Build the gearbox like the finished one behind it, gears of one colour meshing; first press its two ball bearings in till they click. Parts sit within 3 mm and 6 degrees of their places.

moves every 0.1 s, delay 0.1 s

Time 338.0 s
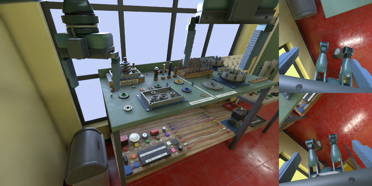C530 R542521317500600500598500482110e587479257 L471535322500600501599500483110e405494290 E510530

hold
R500498500 L500498500
R500492500e500492500 L500492500e500492500
R500485500e500484500 L500485500e500484500
R500478500e500479500 L500478500e500479500
R500474500e499479500 L500474500e501478500
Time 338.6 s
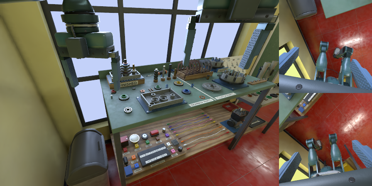C530 R542520317500600500598500482110e587480257 L471535322500600501599500483110e405495290 E510530

R500476500e499479500 L500475500e501478500
R500478500e499479500 L500477500e500479500
R500479500e500479500 L500479500e500479500
R500479500e500479500 L500480500e500479500
R500480500e500479500 L500480500e500479500
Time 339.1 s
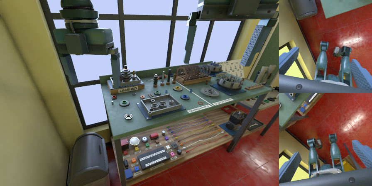C530 R542519317500600500598500482110e586480257 L471533322500600501599500483110e405495290 E510530

R500480500e500479500 L500480500e500479500
R500480500e500479500 L500480500e500479500
R500480500e501479500 L500480500e500479500
R500483500e502480500 L500483500e499480500
R500490500e502484500 L500490500e498485501
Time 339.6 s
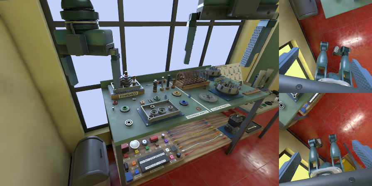C530 R542519317500600500598500482110e586480257 L471534322500600501599500483110e405495290 E510530

hold
hold
hold
hold
hold
R500499500
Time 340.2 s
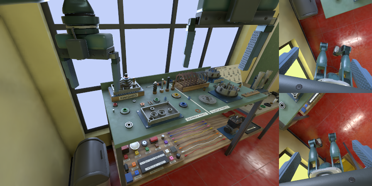C530 R542521317500600500598500482110e587479257 L471535322500600501599500483110e405494290 E510530

B502497503
B504494507
B507490512
B509488515
B511484519
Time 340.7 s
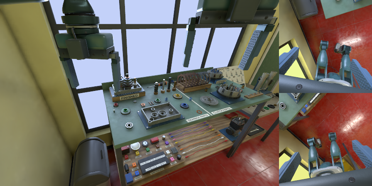C530 R542521317500600500598500482110e586479257 L471535322500600501599500483110e405494290 E510530

B513481522
B516478526
B518476529
B520474533
B521472535
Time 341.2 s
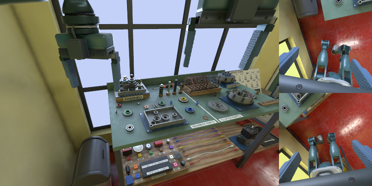C530 R542521317500600500598500482110e586479256 L471535322501600501599500483110e404494290 E510530

B523469538
B525467540
B526465542
B527464544
B528463546
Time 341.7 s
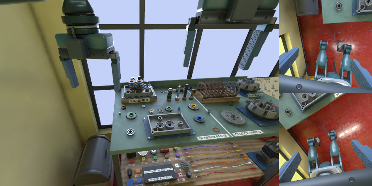C530 R542521317500600500598500482110e585479255 L471535322501600501599500483110e404494290 E510530

B529462547
B529461547
B529461548
B530461548
B530462548
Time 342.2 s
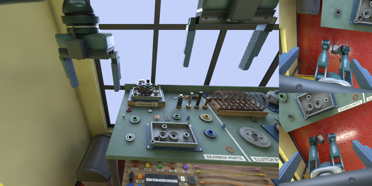C530 R542521317500600500598500482110e585479255 L471535322500600501599500483110e404494291 E510530

B530462547
B529462546
B528463545
B526465544
B525466542
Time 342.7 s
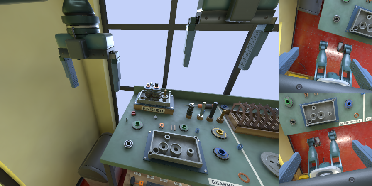C530 R542521317500600500598500482110e585479255 L471535322500600501599500483110e404494290 E510530

B524468540
B523469537
B521472534
B519474532
B517477529
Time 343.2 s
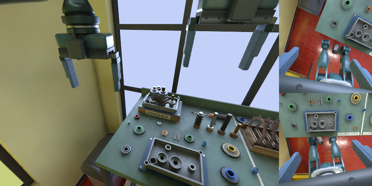C530 R542521317500600500598500482110e587479257 L471535322500600501599500483110e405494290 E510530

B515479525
B513482521
B511485518
B508489514
B506492510
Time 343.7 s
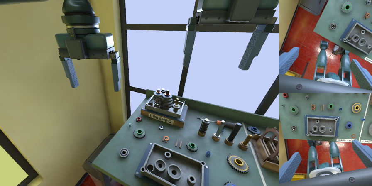C530 R542521317500600500598500482110e586479256 L471535322500600501599500483110e404494290 E510530

B503495506
hold
hold
hold
hold
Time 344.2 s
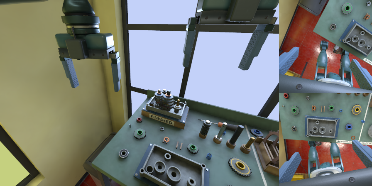C530 R542521317500600500598500482110e587479257 L471535322500600501599500483110e405494290 E510530

hold
E497501
E479505
E449512
E419520
E401524
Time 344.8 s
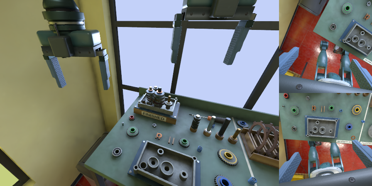C532 R532520322500600500600500493110e583478267 L461535319500600501600500495110e399494279 E503532

E405524
E430517
hold
hold
hold
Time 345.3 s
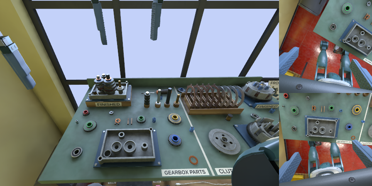C537 R494518328500600500595500532110e562476297 L429533298500600501594500533110e387492237 E481538

hold
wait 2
R499502500500500500460 L499501499
R493511498500499500460 L492505494
R485523496500498500460 L483510487
R477536493500498500460 L472516480
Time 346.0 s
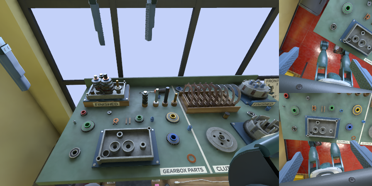C538 R492520327500600500594500534098e561476298 L427534296500600501594500534110e386493235 E480538

R472544491500497500467e481505508 L465520474
R470548491500497500500e476505508 L462522472
R470548492500497500500e474507510 L462522472
R470548492500497500500e472510511 L462522472499500500500
R470548492500497500500e470512510 L463522472
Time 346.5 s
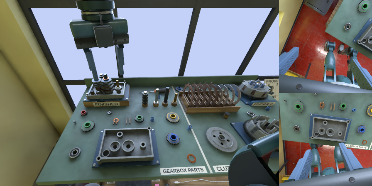C538 R478542323500600500592500538056e551480303 L410544283500600501594499534110e375506219 E480538

R470548491500497501500e468514510 L463522472
R470548491500496501500e466516509 L464520473
R470548492500496500500 L471517478
R470548492501497500500 L480512485
R470547492501497501500 L490506493
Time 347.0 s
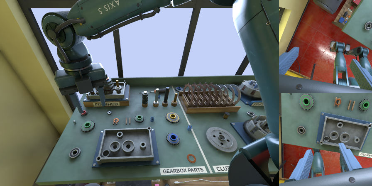C538 R462568318501600499590500544056e533488308 L391555269501600501594499534110e370526202 E480538

R471547492500497501500e463526502
R470548492500497500500e465533504
R470548492500497500500e469543510
R470548492500497501500e474552513
R471546492500497501500e477554509
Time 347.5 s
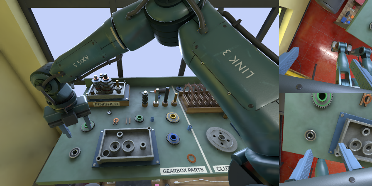C538 R446594314501600500587499549056e514505312 L389556267500600500594500534110e370528200 E480538

R476537493501497500500e482547504
R483526496e487535501
R491514499500499501500
hold
hold
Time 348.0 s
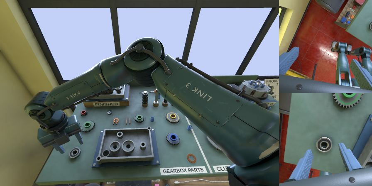C538 R436611311500600500585500553056e505526314 L389556267500600500594500534110e370528200 E480538

hold
R500508499e501508502
R500516497e499517503
R500520497e499517502
R500518499e497513500
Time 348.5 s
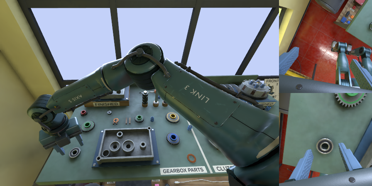C538 R435614310500600500585500553056e505530315 L389556267500600500594500534110e369528200 E480538

R500514499
R500510500501500500500
R500505500
hold
hold
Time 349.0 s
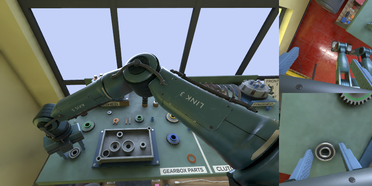C538 R435621310500600500585500553056e504534314 L389557267500600500594500534110e370528200 E480538

R500500500500500500460
R500500500500500500460
R500500500500500500460
R500500500500500500460
R500500500500500500490
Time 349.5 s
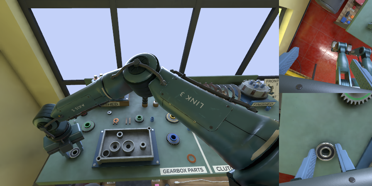C538 R435621310500600501585500553041e504534314 L389557267500600500594500534110e369528200 E480538

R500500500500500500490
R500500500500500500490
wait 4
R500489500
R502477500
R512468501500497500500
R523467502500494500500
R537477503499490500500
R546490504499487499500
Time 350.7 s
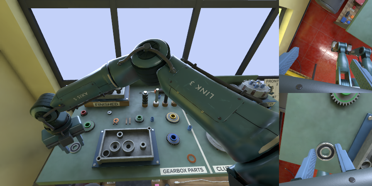C538 R440610310499600501583500556041e510526318 L389557267500600500594500534110e370528200 E480538

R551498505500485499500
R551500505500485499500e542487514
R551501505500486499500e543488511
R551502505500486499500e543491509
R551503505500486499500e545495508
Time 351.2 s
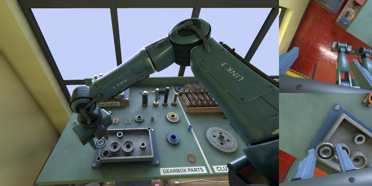C538 R466607312500600501566500576041e532518326 L389557267500600500594500534110e369528200 E480538

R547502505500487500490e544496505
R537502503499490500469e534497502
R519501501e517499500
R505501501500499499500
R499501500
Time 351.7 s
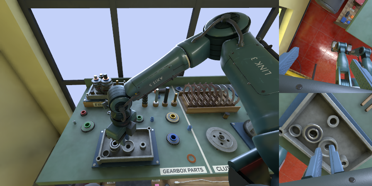C538 R487608314499600500550500587012e551516328 L389556267500600500594500534110e369528200 E480538

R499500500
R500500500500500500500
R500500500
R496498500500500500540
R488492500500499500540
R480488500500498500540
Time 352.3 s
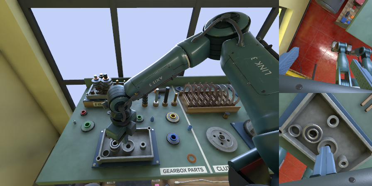C538 R486608314500600500550500587001e551516328 L389556267500600500594500534110e369528200 E480538

R476490501500498500540
R478495501500499500537
R488498501500499500500
R496499500
R500500500
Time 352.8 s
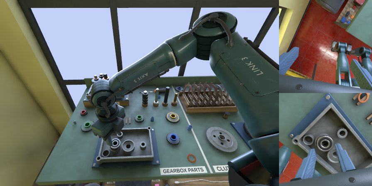C538 R476604315500600500547500588046e543515327 L389556267500600500594500534110e370528200 E480538

hold
R500503500
R500510500
R500517500
R500519500
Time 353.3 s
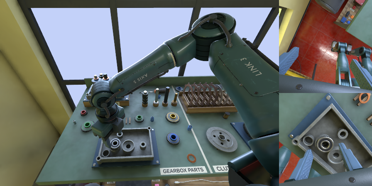C538 R476605315500600500547500588056e543516328 L389556267500600500594500534110e369528200 E480538

R500516500
R500512500
R500507500
R500503500
Re499497499
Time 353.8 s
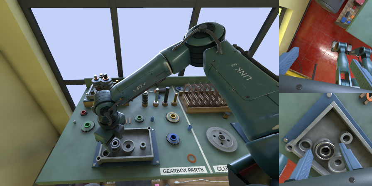C538 R476613315500600500547500588056e541521328 L389556267500600500594500534110e370528200 E480538

R500500500500500500460
R500500500500500500460
R500500500500500500460
R500500500500500500460
R500500500500500500490
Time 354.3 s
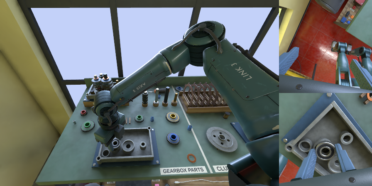C538 R476613315500600500547500588040e540520328 L389556267500600500594500534110e370528200 E480538

R500500500500500500490
R500500500500500500490
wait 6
R502491500
R506483500
R518485499
R529492497
R529498498
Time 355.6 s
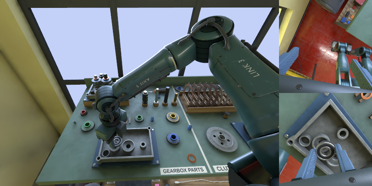C538 R480608314500600500547500588040e545517328 L389556267500600500594500534110e370528200 E480538

R523501499
R512501499
hold
R500500500
hold
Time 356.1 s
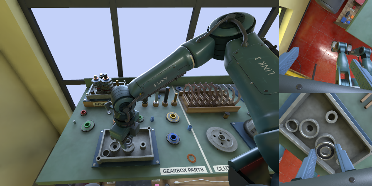C538 R489608314500600500547500588040e554516328 L389556267500600500594500534110e370528200 E480538

hold
R500503500
R500507500
R500509500e496502501
R500508500
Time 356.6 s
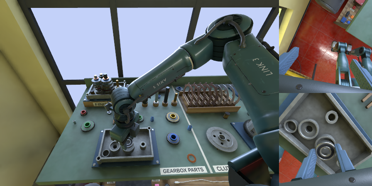C538 R489610314500600500547500588040e553517328 L389556267500600500594500534110e370528200 E480538

R500507500
R500507500
R500507500
R500506500
R500504500500501500500
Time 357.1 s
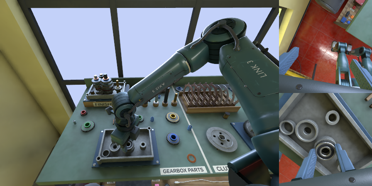C538 R489614314500600500547500588040e552519329 L389556267500600500594500534110e370528200 E480538

hold
hold
R500501500500500500510
R500501500500500500507
hold
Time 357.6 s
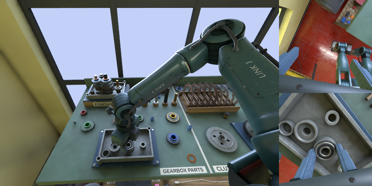C538 R489614314500600500548500588047e552519329 L389556267500600500594500534110e369528200 E480538

hold
R500500500
R500496500
R500492500500500500473
R500493500
R500497500
hold
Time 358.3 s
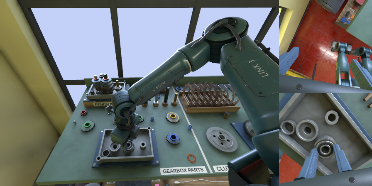C538 R489612314500600500548500588029e552518329 L389556267500600500594500534110e369528200 E480538

hold
R500503500
R500506500
R500508500
R500509500
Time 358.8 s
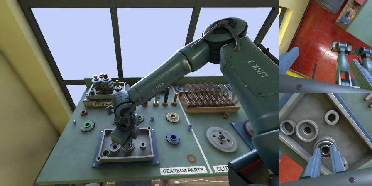C538 R489613314500600500548500588020e552519329 L389556267500600500594500534110e369528200 E480538

R500512500
R500515500
hold
hold
hold
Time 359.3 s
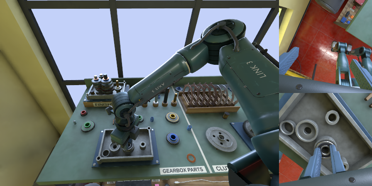C537 R489614314500600500548500588020e552519330 L389556267500600500594500534110e369528201 E480538

hold
R501503501
R504492501500501500529
R512483503500504500500e515485495
R521478505501509500500e527483494
R532484509500514500500e538489493
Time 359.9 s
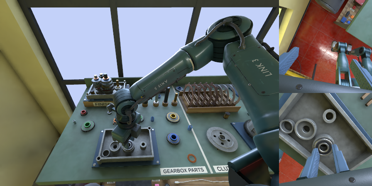C538 R492610314500600499550500587032e555516328 L389556267500600500594500534110e370528200 E480538

R541491512500517500500e546495491
R545495513500519500500e555508490
R545494513500519500500e559519488
R546494513500519500500e560520482
R546495513500519500500e555521477
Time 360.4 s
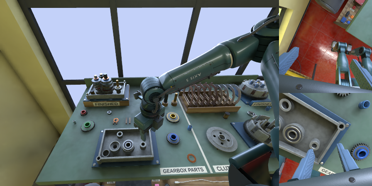C538 R512604320500600500574500568049e581517323 L389556267500600500594500534110e370528200 E480538

R546495513500519500500e550522473
R546494513500519499500
R545494513500519499500
R545494513500519500500e538521465
R545495513500519500500
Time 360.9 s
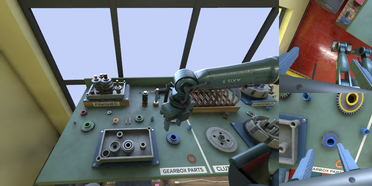C538 R537601327500600500593500538049e607528308 L389556267500600500594500534110e369528200 E480538

R546495513500520500500
R545494513500519499500
R546494513500519499500
R546494514500519500500
R545495514500519500500
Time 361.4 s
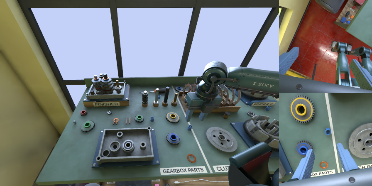C538 R561598334500600500600500503049e622538289 L389556267500600500594500534110e370528200 E480538

R545495513500519499500
R545494513500519499500
R546494513500519500500
R546495513500519500500e503510487
R546495513500519500500e502509491
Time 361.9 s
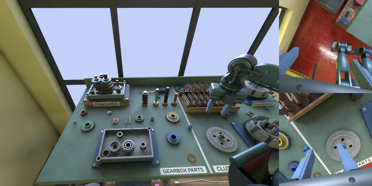C538 R586595341499600500595501468049e627544277 L389556267500600500594500534110e370528200 E480538

R545494514500519500500e501505495
R545494513500519499500e500502499
R545494513500519499500
R545494513500520500500
R546494514500520500500
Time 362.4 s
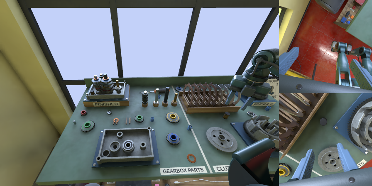C538 R610592347500600500578500437049e627546275 L389556267500600500594500534110e370528200 E480538

R546495514500519499500
R545497514500518499500
R545500514500519499500
R545505514500519500500
R541512513500519500500
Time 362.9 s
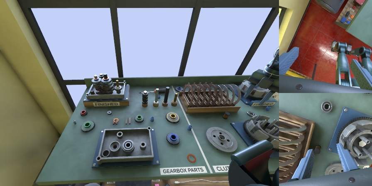C538 R634590354499600499551500414049e626542280 L389556267500600500594500534110e370528200 E480538

R536520511500518499500
R526534508500511499500
R515545506501504499500
R507543503
R502531501
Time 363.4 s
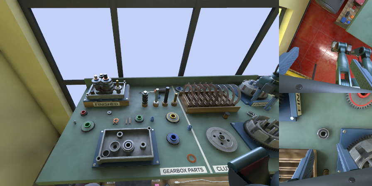C538 R651604359499600499529499404049e621539291 L389556267500600500594500534110e370528200 E480538

R500516500
R499506500
hold
R500500500
R501501501
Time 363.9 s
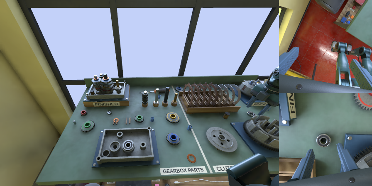C538 R651612359500600500529500404049e620540292 L389556267500600500594500534110e370528200 E480538

R504506502
R506513503
R505516503
R503515502
R501512501
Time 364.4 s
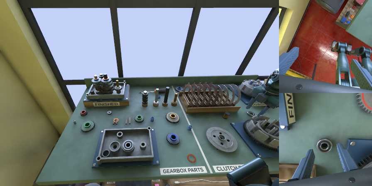C538 R653617360500600500529500404049e618541296 L389556267500600500594500534110e369528200 E480538

R501509500
hold
R500501500
hold
R500500500500500500460
